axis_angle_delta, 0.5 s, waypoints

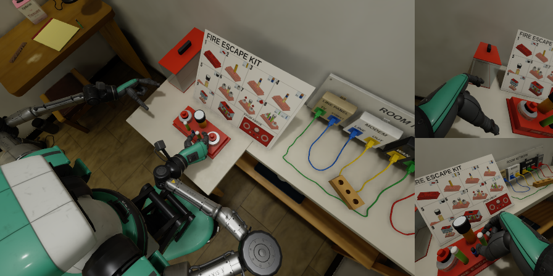R 470 13 93, 55 58 -61, 74 -68 2, 15, tips 15 26 124, 15 68 126, 6 44 74, -10 40 66, -21 39 59. L 475 292 95, 30 -73 -61, -92 -38 -1, 96, tips 15 12 123, 23 -106 124, 6 -105 126, -10 -40 66, -21 -39 59. Base. Camera 369 -243 754, 16 31 -94, 66 -74 -13

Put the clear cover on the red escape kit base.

right position: -0.4 -1.6 3.6; rotation: 0.00 0.10 0.99 7.4; gripper: 2.7; thumb: 0.0 -0.8 0.0; index: 0.0 0.8 0.0; middle: 0.0 0.0 0.0; ring: 0.0 0.0 0.0; little: 0.0 0.1 -0.1
left position: 3.6 0.2 4.9; rotation: 0.21 0.34 0.92 13.4; gripper: 6.8; thumb: 0.0 -1.5 0.2; index: 0.0 2.2 0.1; middle: 0.0 2.1 -0.1; ring: 0.0 0.1 0.0; little: 0.0 0.0 -0.1
base: 0.0 -0.1 0.0
